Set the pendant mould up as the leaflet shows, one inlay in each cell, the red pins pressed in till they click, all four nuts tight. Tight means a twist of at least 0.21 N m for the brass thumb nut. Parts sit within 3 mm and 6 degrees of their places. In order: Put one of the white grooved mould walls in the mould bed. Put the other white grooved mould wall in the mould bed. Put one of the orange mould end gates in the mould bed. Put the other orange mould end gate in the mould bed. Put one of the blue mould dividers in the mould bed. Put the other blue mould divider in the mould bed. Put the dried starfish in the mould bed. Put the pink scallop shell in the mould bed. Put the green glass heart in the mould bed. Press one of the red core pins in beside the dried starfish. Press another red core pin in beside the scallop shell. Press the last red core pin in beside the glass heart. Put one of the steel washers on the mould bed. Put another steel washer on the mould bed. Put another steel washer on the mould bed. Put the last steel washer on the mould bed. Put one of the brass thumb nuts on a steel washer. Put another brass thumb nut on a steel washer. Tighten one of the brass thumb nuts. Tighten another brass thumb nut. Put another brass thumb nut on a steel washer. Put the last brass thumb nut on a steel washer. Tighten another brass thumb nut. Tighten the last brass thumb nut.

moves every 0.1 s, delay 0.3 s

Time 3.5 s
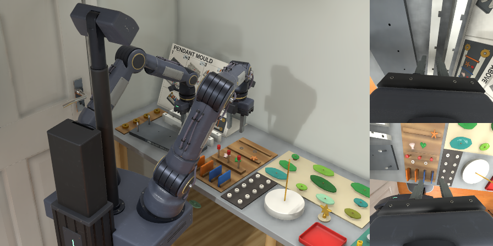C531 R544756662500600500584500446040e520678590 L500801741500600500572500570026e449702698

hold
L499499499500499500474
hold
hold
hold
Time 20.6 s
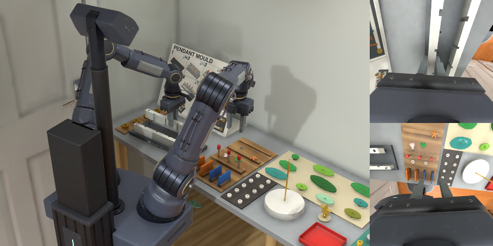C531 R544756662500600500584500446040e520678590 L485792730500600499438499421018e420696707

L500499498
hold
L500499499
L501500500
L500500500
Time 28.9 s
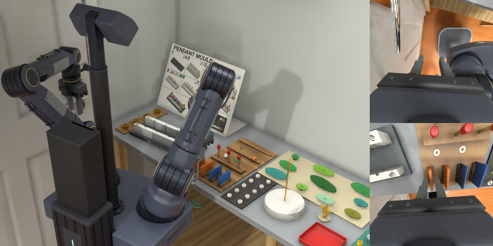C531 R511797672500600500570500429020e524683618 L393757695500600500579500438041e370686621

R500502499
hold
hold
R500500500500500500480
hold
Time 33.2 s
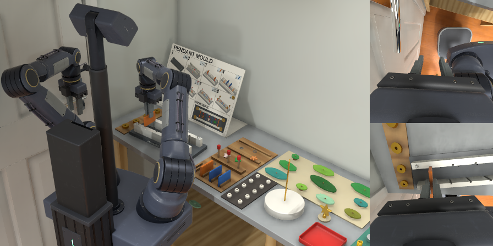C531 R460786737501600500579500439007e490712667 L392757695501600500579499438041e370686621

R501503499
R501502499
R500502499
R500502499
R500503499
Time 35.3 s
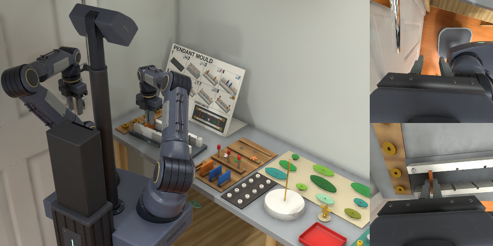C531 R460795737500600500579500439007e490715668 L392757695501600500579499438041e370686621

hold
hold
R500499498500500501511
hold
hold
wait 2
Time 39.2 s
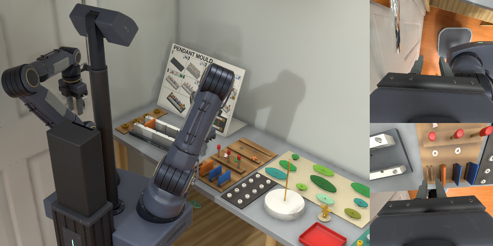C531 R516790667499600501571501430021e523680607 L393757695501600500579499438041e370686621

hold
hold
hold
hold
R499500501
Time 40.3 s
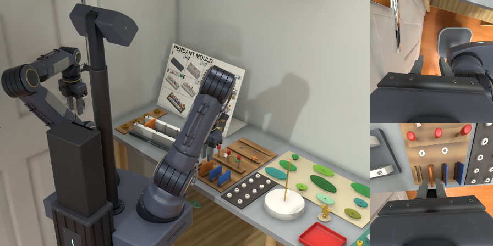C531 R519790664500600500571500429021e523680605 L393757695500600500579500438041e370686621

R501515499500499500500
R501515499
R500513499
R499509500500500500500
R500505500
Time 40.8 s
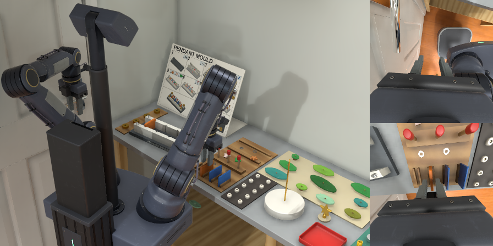C531 R519797664500600500571500430021e525682610 L393757695500600500579500438041e370686621

R500502500
hold
hold
R500500499500500500479
hold
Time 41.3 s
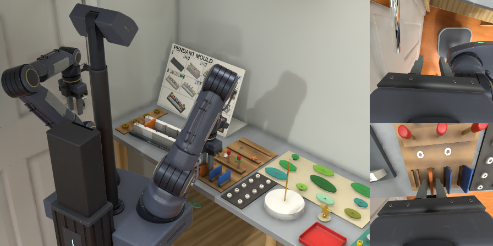C531 R519800664500600500571500430021e525683612 L393757695500600500579500438041e370686621

hold
hold
hold
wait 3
R500493500
R499486501
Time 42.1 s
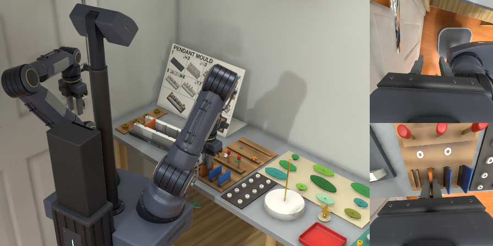C531 R519800664500600500571500430007e525683613 L393757695500600500579500438041e370686621

R496478507
R491474517500499500500
R484475533500497500500
R478480546500496500500
R474484554500496500500
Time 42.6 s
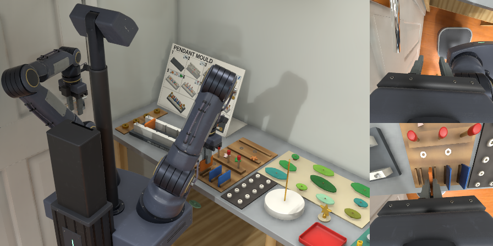C531 R517791668500600500572500430007e523681609 L393757695500600500579500438041e370686621

R474485554500496500500
R474485553500495500500
R475487551501496500500
R481498539501497500500
R487508527501498500500
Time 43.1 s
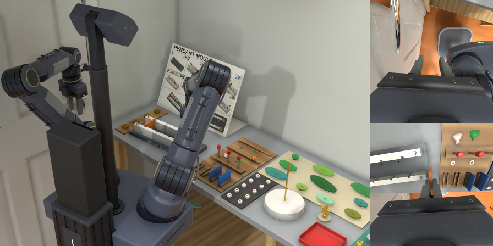C531 R504782695500600499577499436007e520686629 L393757695500600500579500438041e370686621

R494513513
R499512503e504507508
R501507498e505504502
Re502501500
hold
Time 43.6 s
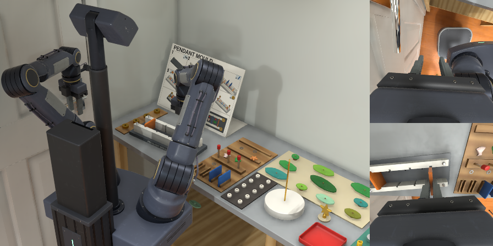C531 R498786708500600500579500438007e517691641 L392757695500600500579500438041e370686621

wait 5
R500500498
hold
R500501499
R500501499500499500500
R500503499
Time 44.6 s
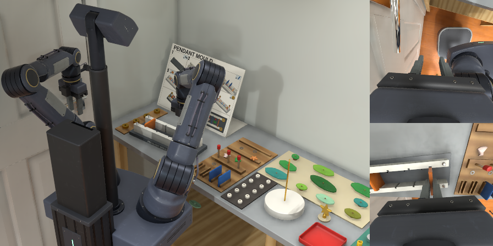C531 R498786707500600500579500438007e518692641 L393757695500600500579500438041e370686621

R500503499
R500503499
R500503499
R500503499
R500503499
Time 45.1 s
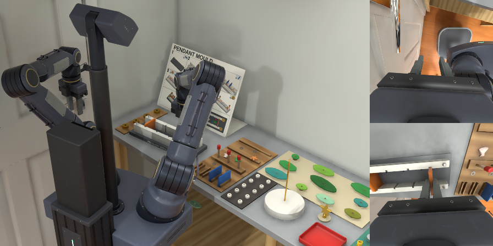C531 R498788708500600500579500439007e518692641 L393757695500600500579500438041e370686621

R501503498
R500504498
R500505499
R501506499
R501505499
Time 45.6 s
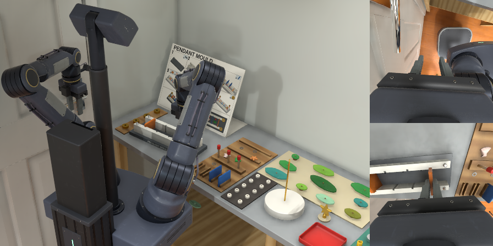C531 R498790708500600500579500439007e518693642 L392757695501600500579499438041e370686621

R500505498
R500505498
R500505498
R501505499
R501506499
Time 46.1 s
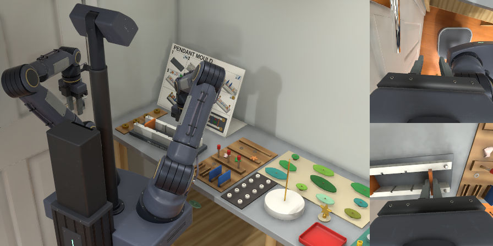C531 R498793708500600500579500439007e518694643 L392757695500600500579499438041e370686621

R501505499
R500505498
R500503498
hold
R501500499
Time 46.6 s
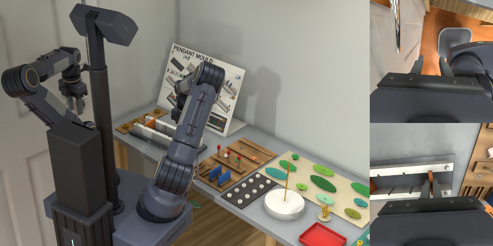C531 R498796708500600500579500439007e518695645 L392757695501600500579499438041e370686621

hold
hold
R501500499500500500511
hold
hold
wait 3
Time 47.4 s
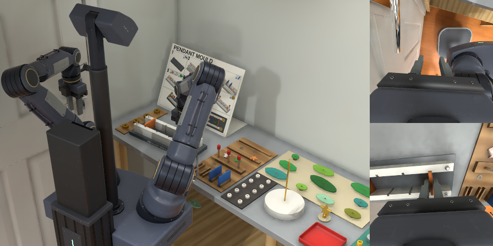C531 R498797707500600500579500439018e518695645 L393757695500600500579499438041e370686621

R499496499
R499491499
R500482499
R500472499
R502469495
R506473487500501500500
R514483474500502500500
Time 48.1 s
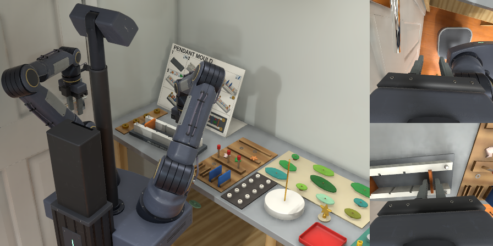C531 R498792708500600500579500439018e518693642 L393757695500600500579499438041e370686621

R521495460500503500500
R527504451500504500500
R529508447500504500500
R529509446500504500500
R529509446499504500500
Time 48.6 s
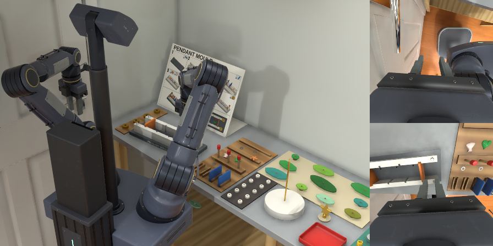C531 R505783695500600500577500436018e521685626 L393757695501600500579499438041e370686621

R529509447499504500500
R528509448500503500500
R522507458500503500500
R515505471
R509503483499501500500
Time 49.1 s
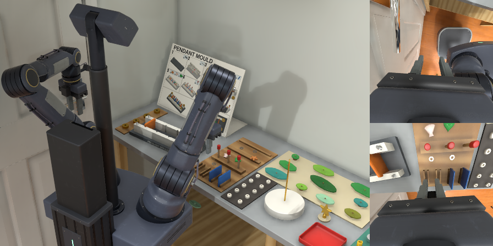C531 R521788667500600500572500431018e523680603 L393757695501600500579499438041e370686621

R504501493
hold
hold
hold
hold
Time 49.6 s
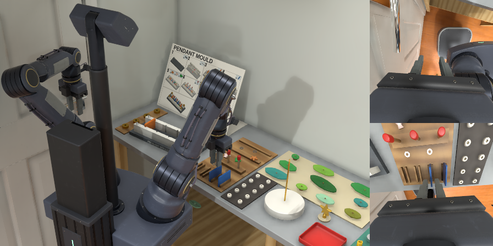C531 R527790656500600500571500429018e522679597 L393757695500600500579500438041e370686621

hold
R499500501
hold
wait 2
R500503500
R500507500
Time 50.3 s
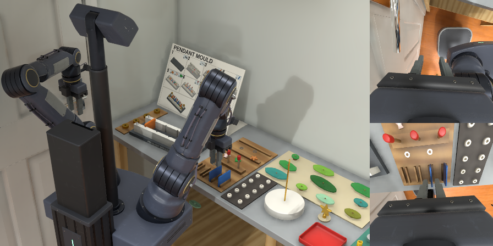C531 R527790656500600500571500429018e523680598 L393757695500600500579500438041e370686621

R500512500
R500515500
R500515500
R500513499
R500509499
R500506499
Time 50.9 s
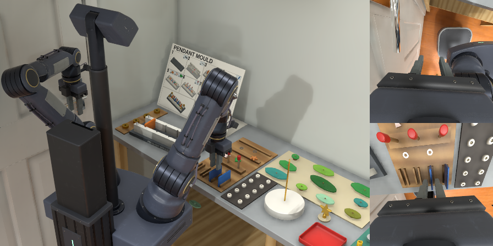C531 R527796656500600500571500429018e525681603 L393757695500600500579500438041e370686621

hold
hold
R500499500
R500499500500500500482
hold
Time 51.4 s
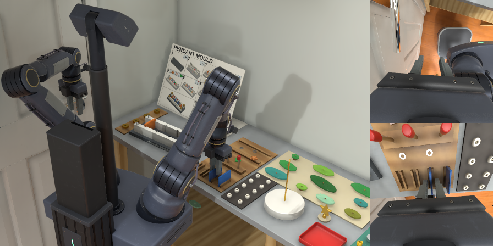C531 R527800656500600500571500429018e526682605 L393757695500600500579500438041e370686621

hold
hold
hold
hold
hold
hold
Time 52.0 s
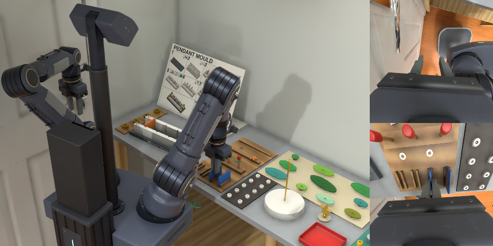C531 R527799656500600500571500429004e526682605 L393757695500600500579500438041e370686621

R500494499
R500487499
R499476500
R498469501
R493469509
R486474518500499500500
R476484532500498500500
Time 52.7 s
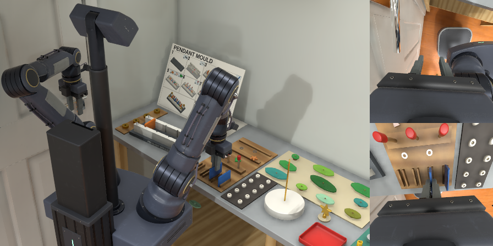C531 R527792656500600500571500429004e523680598 L393757695500600500579500438041e370686621

R468493543500498500500
R463498549500498500500
R461499550500497500500e500510548
R461499550501497500500
R462499549501498501500
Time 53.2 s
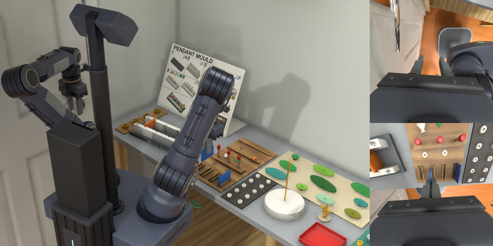C531 R515783672500600499572499431004e522681610 L393757695500600500579500438041e370686621

R461498551501497501500
R461499551501497500500
R462499550501498500500
R462499549501498500500
R463499549501497500500
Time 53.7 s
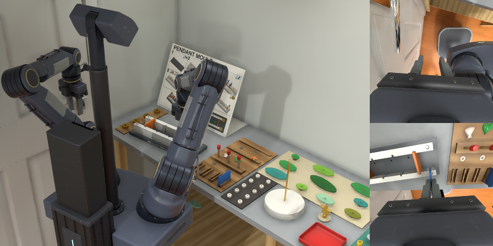C531 R494783699500600499576500435004e516688636 L393757695500600500579500438041e370686621

R464500547500497500500
R475506532
R487512516501499500500
R497509505
hold
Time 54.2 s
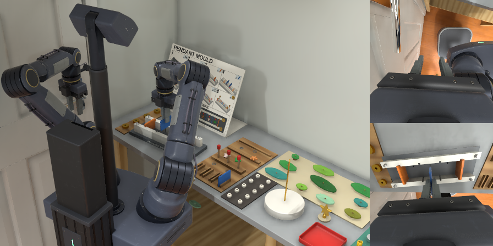C531 R474783725500600499579499438004e502701657 L392757695500600500579500438041e370686621

hold
hold
hold
hold
hold
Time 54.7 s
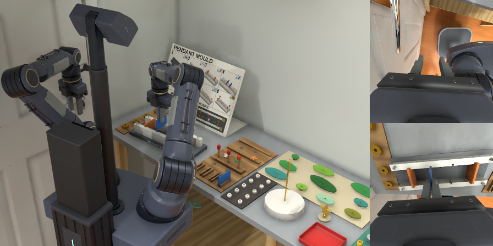C531 R473786727500600500579500439004e501703659 L392757695501600500579499438041e370686621

R501498498
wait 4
R500500498
R501501498
R501502499
R501503499
R500503499
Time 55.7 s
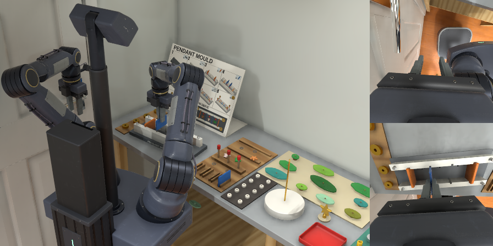C531 R473786727500600500579500439004e501702658 L392757695501600500579499438041e370686621

R500503499
R500502499
R500502499
R501503498
R501504498
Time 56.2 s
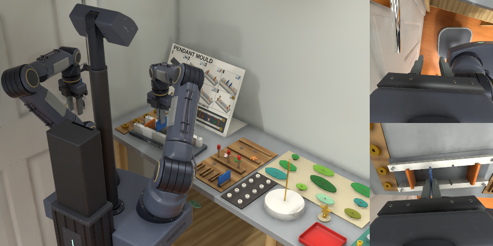C531 R473788727500600500579500439004e501703659 L392757695501600500579499438041e370686621

R501505498
R501505499
R501505499
R500505498
R500505498
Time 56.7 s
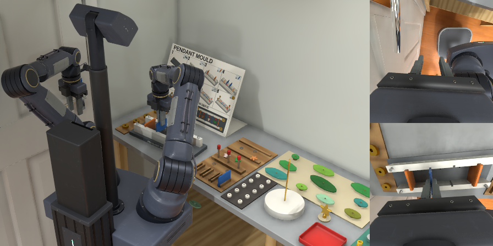C531 R473791727500600500579500439004e501704660 L392757695501600500579499438041e370686621

R500505498
R501505499
R501505499
R501505499
R500505498
